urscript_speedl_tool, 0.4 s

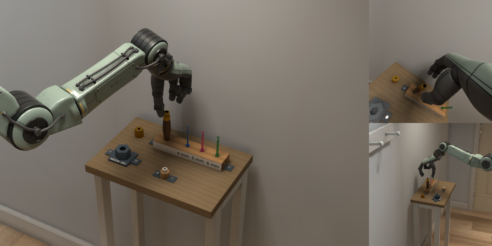R -36 899 1369, 0 100 0, 47 0 88, 60, tips 19 17 148, 30 95 150, 8 96 149, -13 48 80. Camera 1044, 0 58 82, 100 -1 0

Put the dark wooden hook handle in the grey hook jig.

speedl(in_tool([-0.001, 0.000, 0.010, 0.00, 0.00, 0.00]), a=5)
rq_move(128)
set_thumb([0.000, 0.005, 0.000])
set_index([0.000, -0.005, 0.000])
set_middle([0.000, -0.005, 0.000])
set_ring([0.000, 0.000, 0.000])
